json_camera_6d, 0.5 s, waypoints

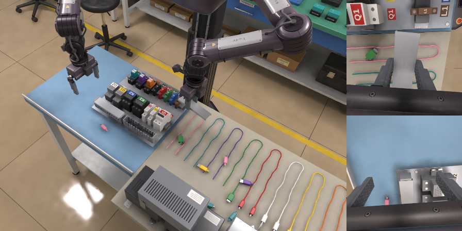R -369 -137 1195, -4 61 79, 57 -64 52, 110. L 74 -49 1150, -4 60 80, 67 -57 47, 36. Base. Camera 1813, 4 -60 -80
{"right": {"position": [-0.369, -0.137, 1.195], "rotation": [-0.819, -0.476, 0.320, 0.572, -0.638, 0.516], "gripper": 0.110}, "left": {"position": [0.074, -0.049, 1.150], "rotation": [-0.738, -0.556, 0.381, 0.673, -0.571, 0.471], "gripper": 0.036}, "base": [0.000, 0.000, 0.000]}

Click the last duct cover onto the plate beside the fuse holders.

{"right": {"position": [-0.372, -0.141, 1.194], "rotation": [-0.819, -0.478, 0.318, 0.572, -0.638, 0.515], "gripper": 0.110}, "left": {"position": [-0.046, -0.032, 1.126], "rotation": [-0.781, -0.515, 0.352, 0.623, -0.605, 0.496], "gripper": 0.000}, "base": [0.000, 0.000, 0.000]}
